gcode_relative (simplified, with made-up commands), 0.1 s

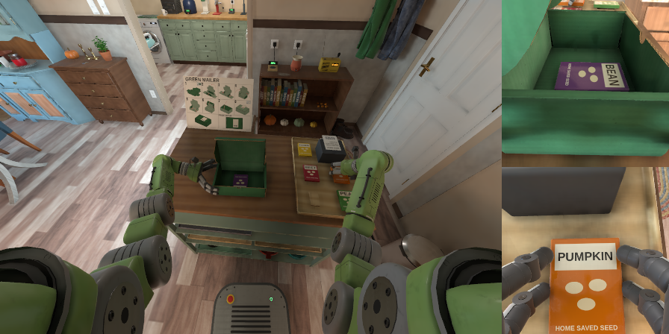R 619 -438 941, 53 -6 -85, -10 -99 0, 54, tips 18 -35 147, 18 35 147, -18 41 147, -18 -40 147. L 580 144 942, -5 -95 -30, -100 6 0, 126, tips 19 81 138, 18 -86 137, -18 -81 140, -18 79 141. Base. Head 0 50. Camera 110 0 1580, 64 0 -77, 0 -100 0

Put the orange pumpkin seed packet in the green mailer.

T1 G91 G1 X-0.2 Y-0.1 Z15.4 A0.0 B0.0 C0.0 S54.2
T1 M100 (middle) 0.0 -1.1 0.0
